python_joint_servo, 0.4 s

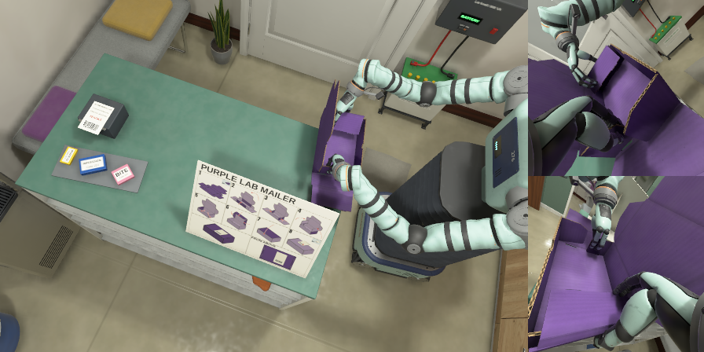R joints 48 15 -3 81 81 -107 9, 576 -111 939, -6 13 -99, 64 77 6, 66, tips 8 -1 104, 18 73 106, 4 81 105. L joints 49 18 -13 80 85 -101 -20, 570 87 916, 17 2 -98, -20 98 -2, 0, tips 6 -34 103, 17 -43 105, 4 -45 107. Torso joints 266. Base. Camera 771 665 2101, 2 -38 -92, -97 -23 8
right.servo_j([0.835, 0.266, -0.057, 1.418, 1.416, -1.859, 0.159])
right.gripper.move(0.066)
right.move_thumb(0.008, -0.001, 0.104)
right.move_index(0.018, 0.073, 0.106)
right.move_middle(0.004, 0.081, 0.105)
left.servo_j([0.849, 0.306, -0.233, 1.395, 1.478, -1.767, -0.357])
left.gripper.move(0.000)
left.move_thumb(0.006, -0.034, 0.103)
left.move_index(0.017, -0.043, 0.105)
left.move_middle(0.004, -0.045, 0.107)
torso.move(0.266)
base.move(0.000, 0.000, 0.000)

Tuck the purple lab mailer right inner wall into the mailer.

right.servo_j([0.834, 0.281, -0.051, 1.422, 1.431, -1.868, 0.165])
right.gripper.move(0.054)
right.move_thumb(0.012, 0.002, 0.105)
right.move_index(0.018, 0.078, 0.106)
right.move_middle(0.003, 0.080, 0.105)
left.servo_j([0.859, 0.307, -0.238, 1.384, 1.494, -1.781, -0.351])
left.move_thumb(0.014, -0.068, 0.082)
left.move_index(0.015, -0.015, 0.086)
left.move_middle(0.004, -0.044, 0.106)
